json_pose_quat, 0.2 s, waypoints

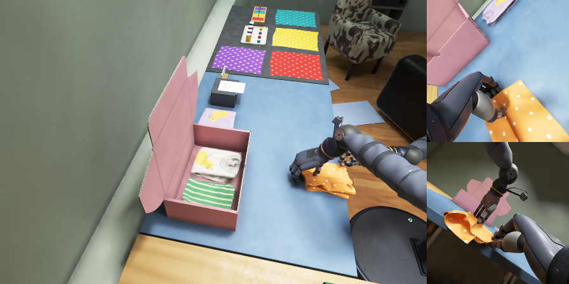R 465 -31 822, 78 11 -62, 61 8 79, 0, tips 15 39 126, 22 51 126, 3 52 127, -12 47 122, -27 49 109. L 599 36 822, -21 1 -98, -98 5 21, 37, tips 15 -20 124, 21 -73 125, 4 -73 125, -12 -72 122, -28 -75 109. Base. Camera 812 648 1588, 14 -66 -73, -98 -19 -1
{"right": {"position": [0.465, -0.031, 0.822], "rotation": [0.288, 0.591, 0.677, 0.331], "gripper": 0.000, "thumb": [0.015, 0.039, 0.126], "index": [0.022, 0.051, 0.126], "middle": [0.003, 0.052, 0.127], "ring": [-0.012, 0.047, 0.122], "little": [-0.027, 0.049, 0.109]}, "left": {"position": [0.599, 0.036, 0.822], "rotation": [0.072, 0.683, -0.722, -0.075], "gripper": 0.037, "thumb": [0.015, -0.020, 0.124], "index": [0.021, -0.073, 0.125], "middle": [0.004, -0.073, 0.125], "ring": [-0.012, -0.072, 0.122], "little": [-0.028, -0.075, 0.109]}, "base": [0.000, 0.000, 0.000]}

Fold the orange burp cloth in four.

{"right": {"position": [0.466, -0.031, 0.822], "thumb": [0.020, 0.085, 0.101], "index": [0.018, 0.026, 0.113], "middle": [0.005, 0.037, 0.119], "ring": [-0.012, 0.048, 0.122], "little": [-0.028, 0.050, 0.109]}, "left": {"gripper": 0.036, "thumb": [0.015, -0.021, 0.124], "index": [0.021, -0.072, 0.125], "ring": [-0.012, -0.073, 0.122]}}
